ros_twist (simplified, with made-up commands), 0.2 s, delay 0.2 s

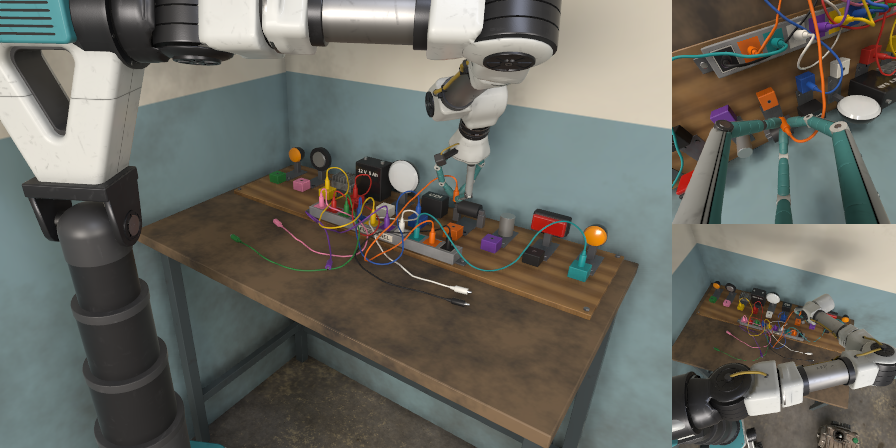R 464 -601 122, 46 5 -88, 86 20 46, 7, tips 0 -10 197, 9 5 198, -8 4 198. Base. Camera -655 -488 608, 88 13 -46, 14 -99 -1

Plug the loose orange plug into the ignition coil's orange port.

twist: {linear: {x: 0.000, y: 0.000, z: 0.000}, angular: {x: 0.00, y: 0.00, z: 0.00}}
gripper: {position: 0.027}
thumb: {thumb_x: 0.000, thumb_y: 0.000, thumb_z: 0.000}
index: {index_x: 0.000, index_y: 0.000, index_z: 0.000}
middle: {middle_x: 0.000, middle_y: 0.000, middle_z: 0.000}
cmd_vel: {linear: {x: 0.000, y: 0.000}, angular: {z: 0.00}}
